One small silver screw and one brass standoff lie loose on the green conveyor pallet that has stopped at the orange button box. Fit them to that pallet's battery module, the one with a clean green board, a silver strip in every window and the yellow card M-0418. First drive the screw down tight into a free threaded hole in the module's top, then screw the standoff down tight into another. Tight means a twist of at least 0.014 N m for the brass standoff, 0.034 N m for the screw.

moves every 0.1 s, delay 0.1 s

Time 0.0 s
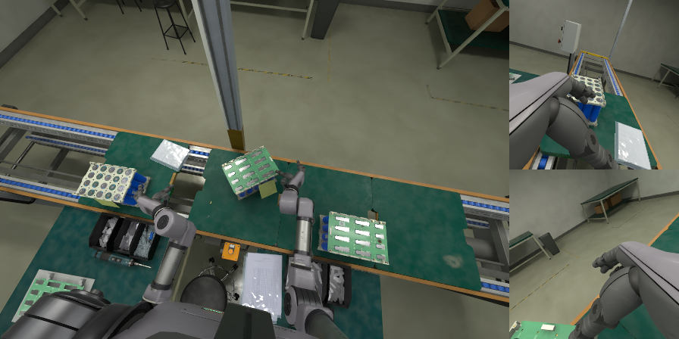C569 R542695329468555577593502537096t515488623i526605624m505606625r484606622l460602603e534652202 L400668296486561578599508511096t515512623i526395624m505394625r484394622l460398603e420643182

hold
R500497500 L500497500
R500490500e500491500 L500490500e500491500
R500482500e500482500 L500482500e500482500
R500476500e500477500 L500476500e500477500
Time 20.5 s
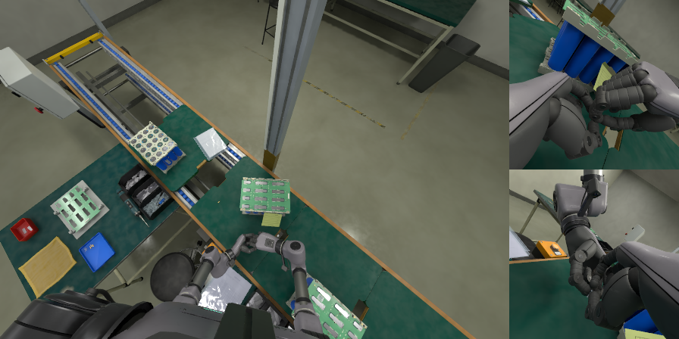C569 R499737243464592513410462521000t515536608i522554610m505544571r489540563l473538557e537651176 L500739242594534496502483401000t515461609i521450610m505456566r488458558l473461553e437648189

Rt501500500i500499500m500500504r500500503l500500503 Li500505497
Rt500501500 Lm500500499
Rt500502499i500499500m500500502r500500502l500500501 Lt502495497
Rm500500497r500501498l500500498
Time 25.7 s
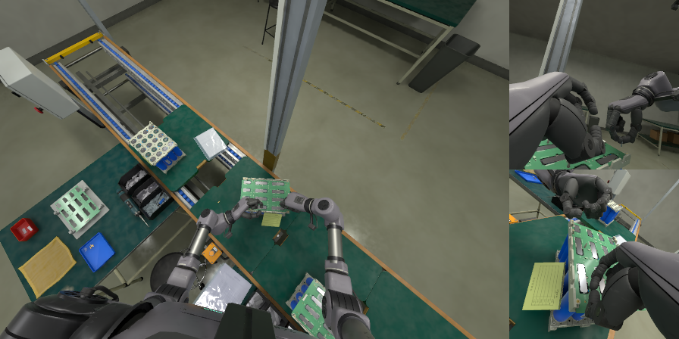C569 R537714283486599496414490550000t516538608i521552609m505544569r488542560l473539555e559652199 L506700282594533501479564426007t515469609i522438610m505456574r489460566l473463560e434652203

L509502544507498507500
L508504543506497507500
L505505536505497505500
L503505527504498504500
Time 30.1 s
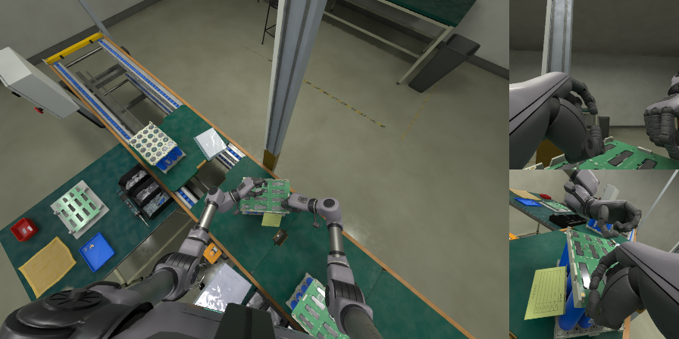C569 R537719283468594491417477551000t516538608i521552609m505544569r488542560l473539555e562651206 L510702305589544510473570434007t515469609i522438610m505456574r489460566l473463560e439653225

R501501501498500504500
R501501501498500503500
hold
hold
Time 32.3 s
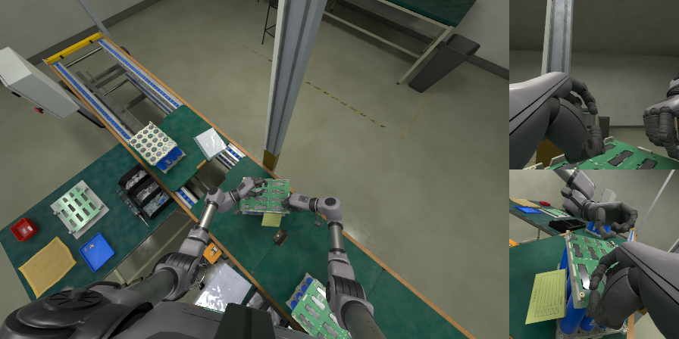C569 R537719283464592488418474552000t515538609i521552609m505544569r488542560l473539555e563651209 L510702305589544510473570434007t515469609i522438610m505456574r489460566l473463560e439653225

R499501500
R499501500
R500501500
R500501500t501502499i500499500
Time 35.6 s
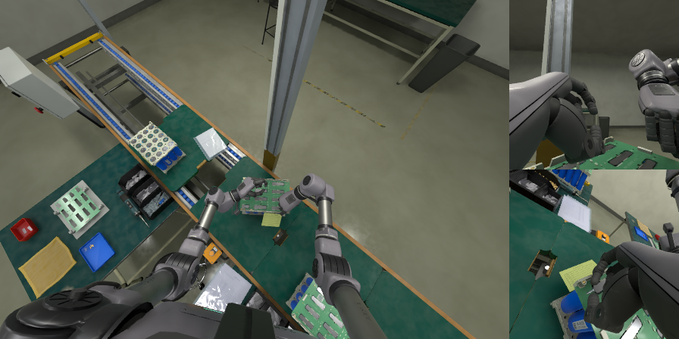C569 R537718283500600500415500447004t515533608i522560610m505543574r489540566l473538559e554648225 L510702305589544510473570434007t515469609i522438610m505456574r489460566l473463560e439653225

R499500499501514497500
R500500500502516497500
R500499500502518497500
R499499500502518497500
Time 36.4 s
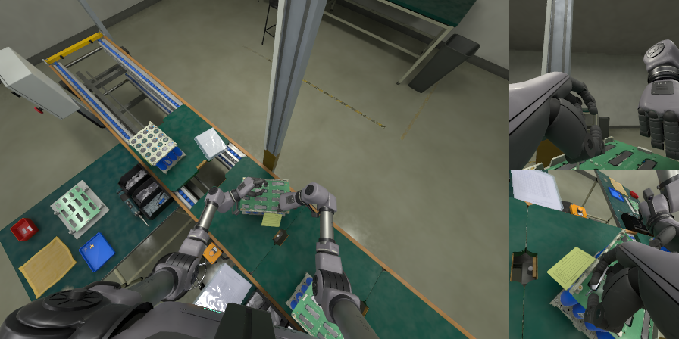C569 R537718283510599502401510488004t515533608i522560610m505543574r489540566l473538559e553651212 L510702305589544510473570434007t515469609i522438610m505456574r489460566l473463560e439653225

R499500500502518496500
R499499501502518497500
R499499501502518497500
R499500500502517496500
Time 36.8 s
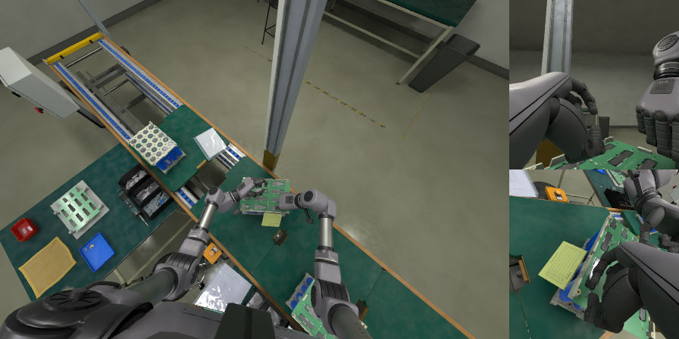C569 R536717284516599501402515515004t515533608i522560610m505543574r489540566l473538559e552653205 L510702305589544510473570434007t515469609i522438610m505456574r489460566l473463560e439653225

R499500501502515496500
R499502500501511498500
R501504500501506499500
R501506500
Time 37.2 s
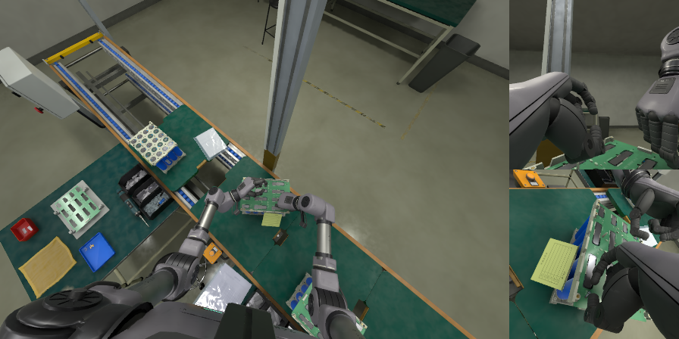C569 R536717284520598500409519536004t515533608i522560610m505543574r489540566l473538559e549653200 L510702305589544510473570434007t515469609i522438610m505456574r489460566l473463560e439653225

R501506500
R501504500500500500500
hold
hold
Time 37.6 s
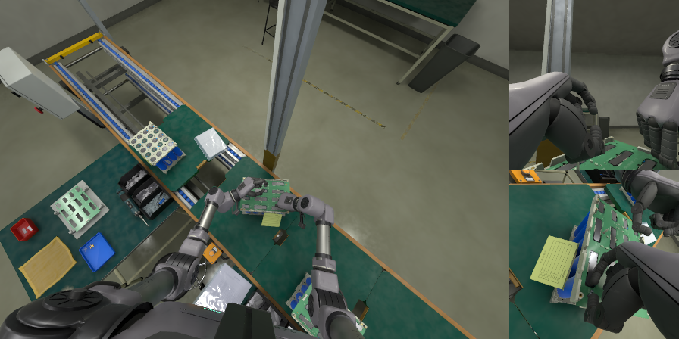C569 R537720284521598500409519538004t515533608i522560610m505543574r489540566l473538559e549653200 L510702305589544510473570434007t515469609i522438610m505456574r489460566l473463560e439653225

hold
Rt500502500i500498500
Rt500506500i499495500
hold
Ri499495500
Rt500503500i499495500
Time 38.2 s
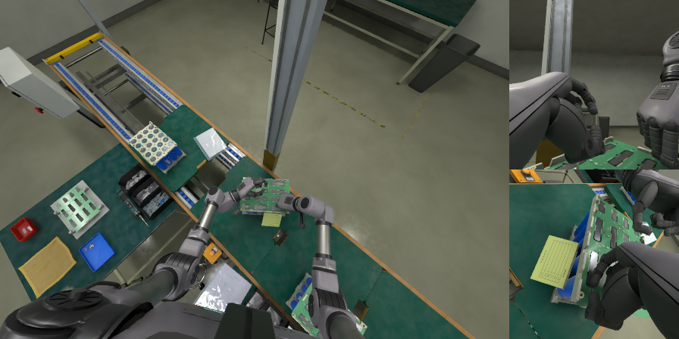C569 R537720284521598499410519538000t515537608i522556610m505543574r489540566l473538559e549653200 L510702305589544510473570434007t515469609i522438610m505456574r489460566l473463560e439653225

Rt500503500i499495500
Rt501500499i500499499
Rt501501498i500499498m500500498r500500498l500500498
Rm500500497r500500497
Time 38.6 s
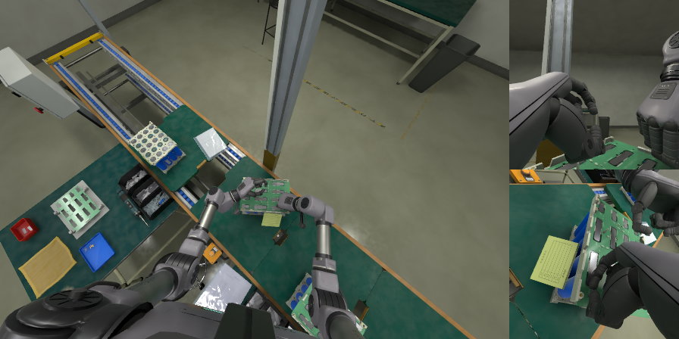C569 R537720284521598499410519538000t515538609i521553610m505543574r489540566l473538559e549653200 L510702305589544510473570434007t515469609i522438610m505456574r489460566l473463560e439653225

Rt501503499i500497499m500500497l500500497
Rm500500497r500500497
Rt500503500m500500497r500501498l500501498
hold
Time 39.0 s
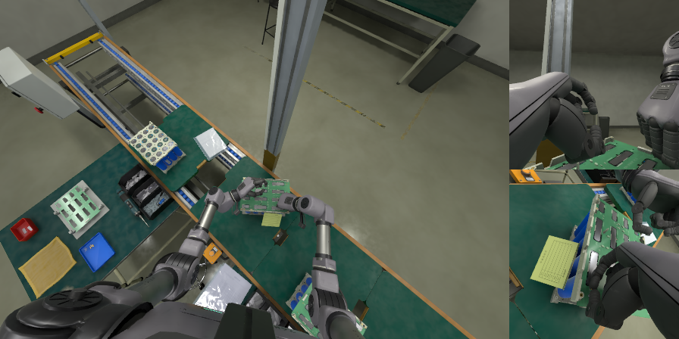C569 R537720284521598499410519538000t516538608i521553609m505543571r489540563l473538556e549653200 L510702305589544510473570434007t515469609i522438610m505456574r489460566l473463560e439653225

hold
R501500500499500504500
R502500500498500509500
R503500501498500512500
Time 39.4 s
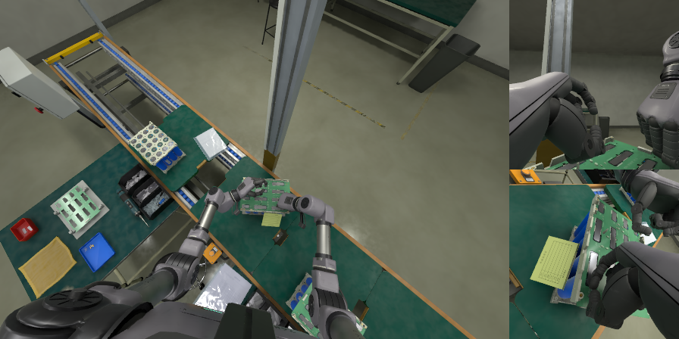C569 R536720284519598499409518538000t515539608i521553609m505543569r488541561l473539555e550653200 L510703305589544510473570434007t515469609i522438610m505456574r489460566l473463560e439653225

R503500501498500512500
R503500500498500512500
R503500500498500512500
R503501500498500512500
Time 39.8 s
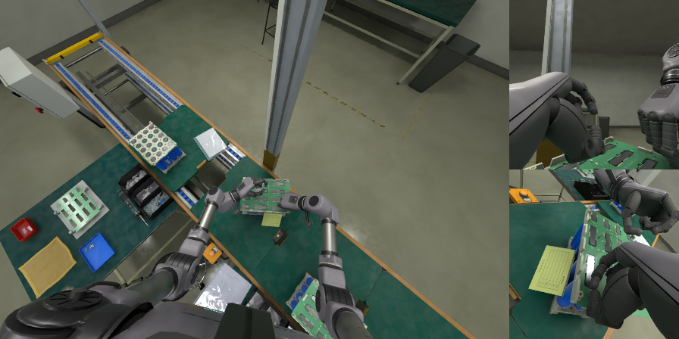C569 R537719284502600496407504537000t515539608i521553610m505543569r488541561l473539555e556652203 L510702305589544510473570434007t515469609i522438610m505456574r489460566l473463560e439653225

R503501500498500511500
R502501500498500507500
hold
hold
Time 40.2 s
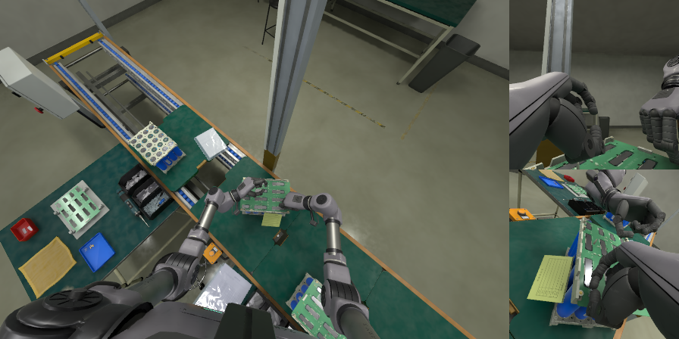C569 R537719284488599493408491538000t515539608i521553610m505543569r488541561l473539555e559652206 L510702305589544510473570434007t515469609i522438610m505456574r489460566l473463560e439653225

hold
R501501500500500503500
R501501500499500506500
R501501500499500507500
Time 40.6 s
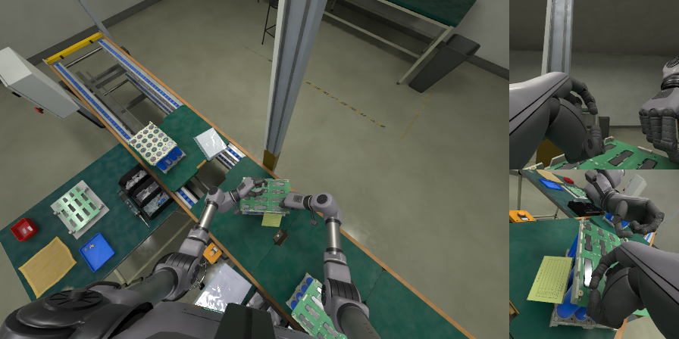C569 R537719284486599493408490538000t515539608i521553610m505543569r488541561l473539555e560651207 L510702305589544510473570434007t515469609i522438610m505456574r489460566l473463560e439653225

R501501500499500507500
R501501499500500505500
hold
hold
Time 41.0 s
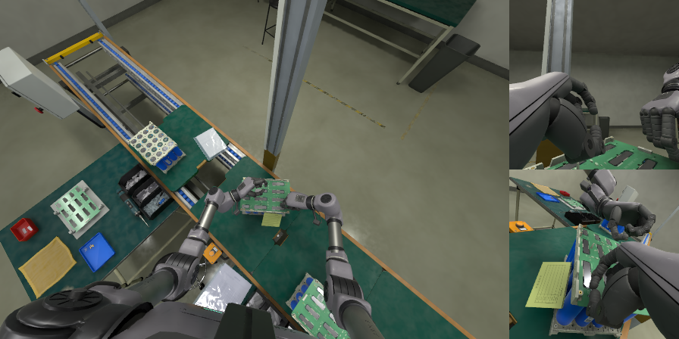C569 R537719284477597492409482538000t515539608i521553610m505543569r488541561l473539555e561651209 L510702305589544510473570434007t515469609i522438610m505456574r489460566l473463560e439653225

hold
hold
R501501500
hold
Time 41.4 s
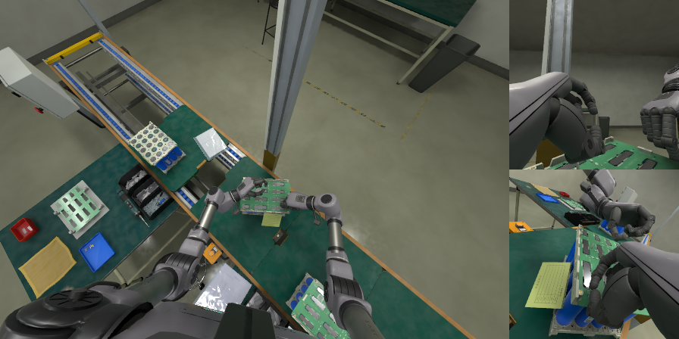C569 R537719284477597492409481538000t515539608i521553610m505543569r488541561l473539555e561651209 L510702305589544510473570434007t515469609i522438610m505456574r489460566l473463560e439653225

R502501499
hold
R501501499
R501501499
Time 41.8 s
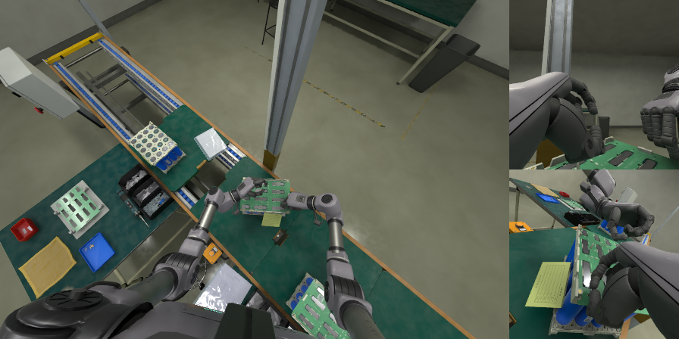C569 R538719284476597492409481538000t515539608i521553609m505543569r488541561l473539555e562651209 L510702305589544510473570434007t515469609i522438610m505456574r489460566l473463560e439653225

hold
hold
hold
hold
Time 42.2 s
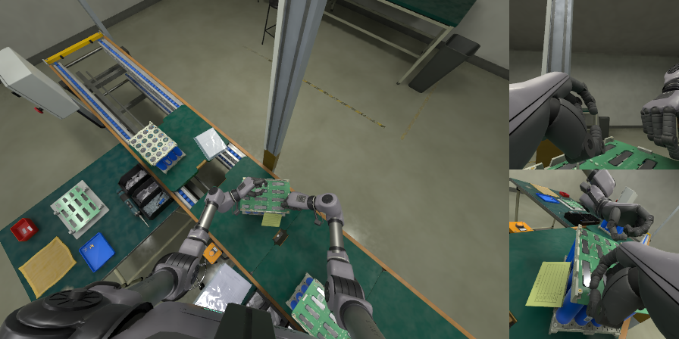C569 R538719284477597492409481538000t515539608i521553609m505543569r488541561l473539555e562651209 L510702305589544510473570434007t515469609i522438610m505456574r489460566l473463560e439653225

hold
R500502500
hold
hold
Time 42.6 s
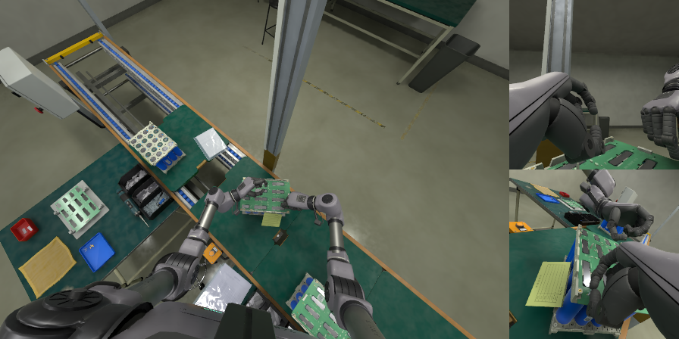C569 R538719284476597492409481538000t515539608i521553609m505543569r488541561l473539555e562651209 L510702305589544510473570434007t515469609i522438610m505456574r489460566l473463560e439653225

R500502499
hold
hold
hold
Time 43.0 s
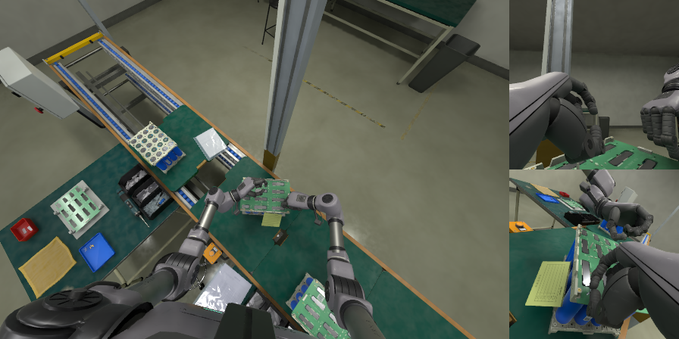C569 R538719284476597492409481538000t515539608i521553609m505543569r488541561l473539555e562651209 L510702305589544510473570434007t515469609i522438610m505456574r489460566l473463560e439653225

R500502498
hold
R500502497
hold
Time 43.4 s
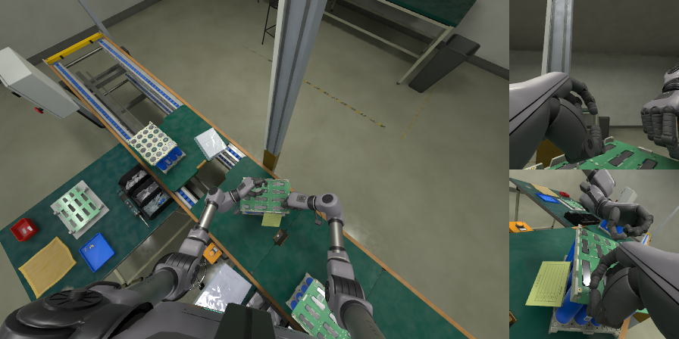C569 R538719284476597492409481538000t515539608i521553609m505543569r488541561l473539555e562651209 L510702305589544510473570434007t515469609i522438610m505456574r489460566l473463560e439653225

hold
R500502498
hold
hold
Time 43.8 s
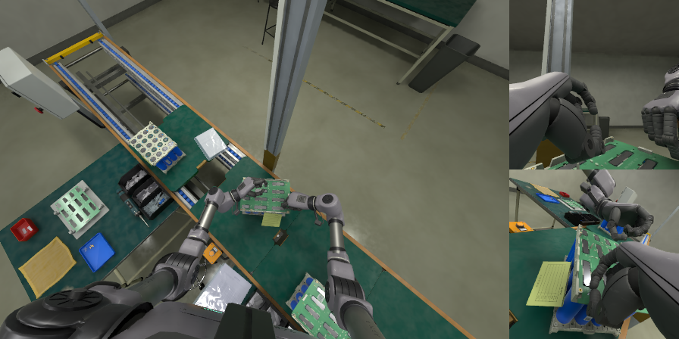C569 R538719283476597492409481538000t515539608i521553609m505543569r488541561l473539555e562651209 L510702305589544510473570434007t515469609i522438610m505456574r489460566l473463560e439653225

hold
hold
hold
R500502498
hold
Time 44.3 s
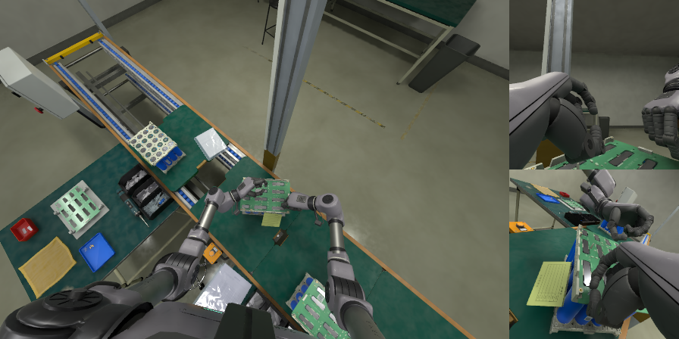C569 R538719283476597492409481538000t515539608i521553609m505543569r488541561l473539555e562651209 L510702305589544510473570434007t515469609i522438610m505456574r489460566l473463560e439653225

R500502497
hold
hold
hold
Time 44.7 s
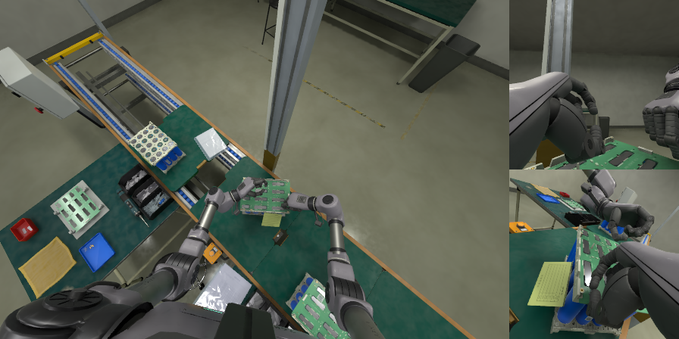C569 R538719283476597492409481538000t515539608i521553609m505543569r488541561l473539555e562651208 L510702305589544510473570434007t515469609i522438610m505456574r489460566l473463560e439653225

hold
hold
R500502498
hold
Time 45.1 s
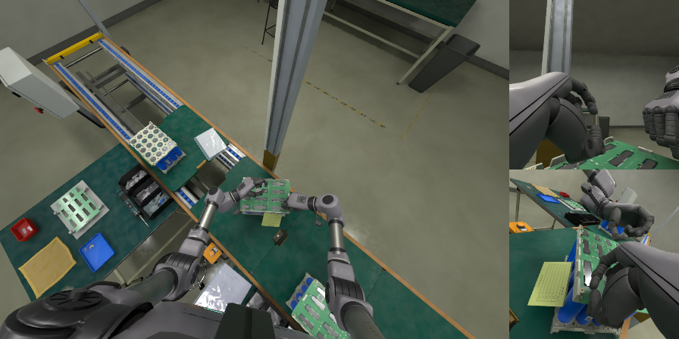C569 R538719283476597492409481538000t515539608i521553609m505543569r488541561l473539555e562651208 L510702305589544510473570434007t515469609i522438610m505456574r489460566l473463560e439653225

hold
hold
hold
R501502498
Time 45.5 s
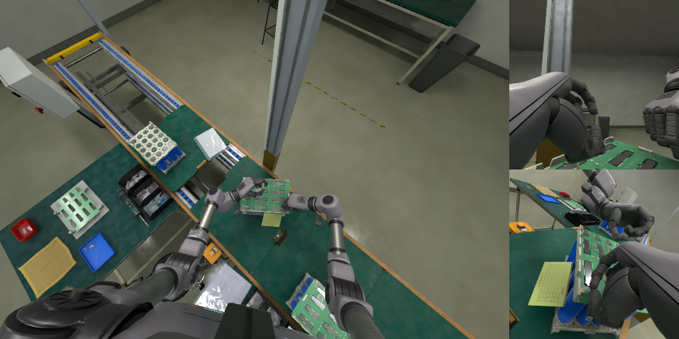C569 R538719283476597492409481538000t515539608i521553609m505543569r488541561l473539555e562651208 L510702305589544510473570434007t515469609i522438610m505456574r489460566l473463560e439653225

hold
hold
hold
hold
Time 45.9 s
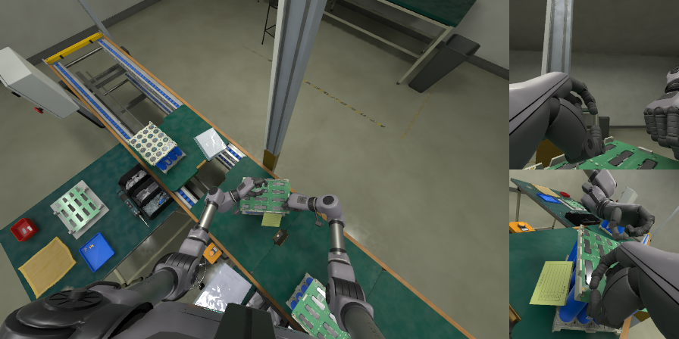C569 R539719282477597492409481538000t515539608i521553609m505543569r488541561l473539555e562651208 L510702305589544510473570434007t515469609i522438610m505456574r489460566l473463560e439653225

R500501499
hold
hold
hold
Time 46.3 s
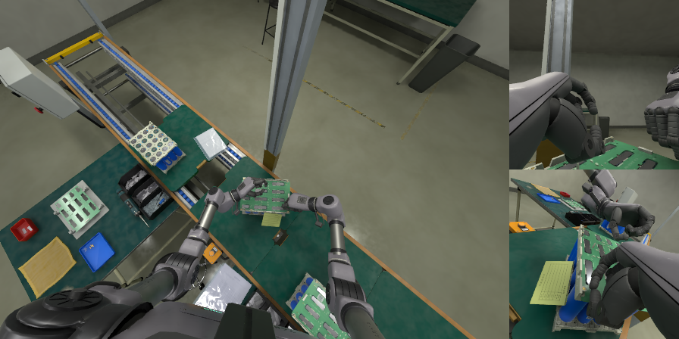C569 R539719282477597492409481538000t514539608i521553609m505543569r488541561l473539555e563651208 L510702305589544510473570434007t515469609i522438610m505456574r489460566l473463560e439653225

R499501500t502502498r500500499
hold
R498501500
R498501501
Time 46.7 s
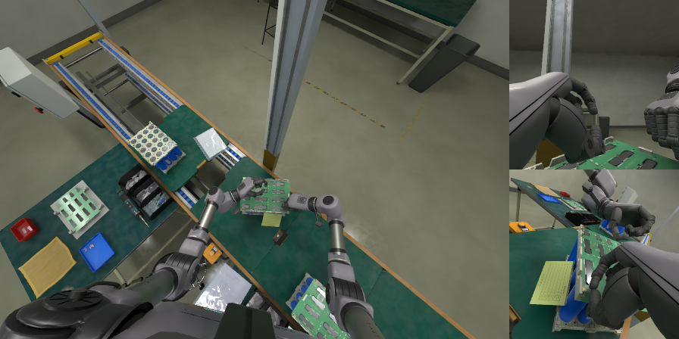C569 R539719282477597492409481538000t515539608i521553609m505543569r488541560l473539555e562651208 L510702305589544510473570434007t515469609i522438610m505456574r489460566l473463560e439653225

hold
R499501501
hold
R499501501
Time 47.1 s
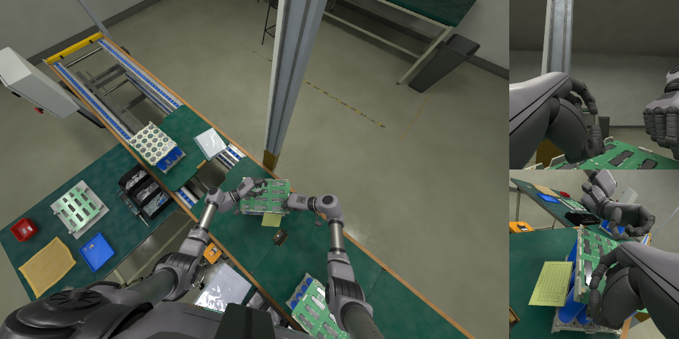C569 R538719283477597492409481538000t515539607i521552609m505543569r488541560l473539555e562651208 L510702305589544510473570434007t515469609i522438610m505456574r489460566l473463560e439653225

hold
hold
hold
hold
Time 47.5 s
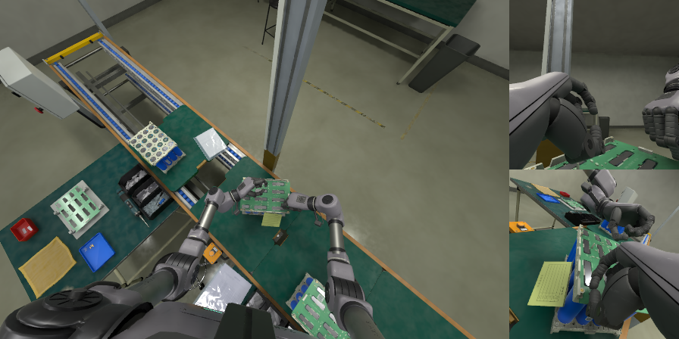C569 R538719283477597492409481538000t515539607i521553609m505543569r488541560l473539555e562651208 L510702305589544510473570434007t515469609i522438610m505456574r489460566l473463560e439653225

hold
hold
R499502499
hold
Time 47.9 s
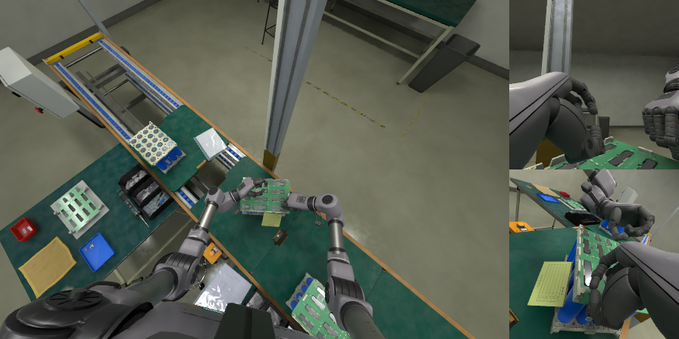C569 R538719283477597492409481538000t515539607i521553609m505543569r488541560l473539555e562651208 L510702305589544510473570434007t515469609i522438610m505456574r489460566l473463560e439653225

hold
hold
Rt501502500
R500501500
